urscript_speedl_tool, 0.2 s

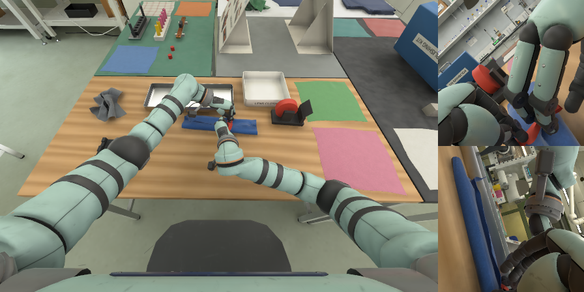R 23 497 371, 24 77 60, -40 -48 78, 20, tips 13 23 104, 18 56 105, 3 56 105. L 45 502 422, 35 93 -11, -94 35 -1, 0, tips 11 -49 100, 17 -35 103, 4 -32 101. Base. Head 0 52. Camera 1349, 0 86 51, 100 0 0

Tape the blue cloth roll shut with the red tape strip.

speedl(in_tool([0.000, 0.000, 0.000, 0.00, 0.00, 0.00]), a=5) # right
rq_move(190) # right
set_thumb([0.000, 0.000, 0.000]) # right
set_index([0.000, 0.000, 0.000]) # right
set_middle([0.000, 0.000, 0.000]) # right
speedl(in_tool([0.000, 0.000, 0.000, 0.00, 0.00, 0.00]), a=5) # left
rq_move(255) # left
set_thumb([0.000, 0.000, 0.000]) # left
set_index([0.000, 0.000, 0.000]) # left
set_middle([0.000, 0.000, 0.000]) # left
set_base([0.000, 0.000, 0.00])
set_head([0.00, 0.00])
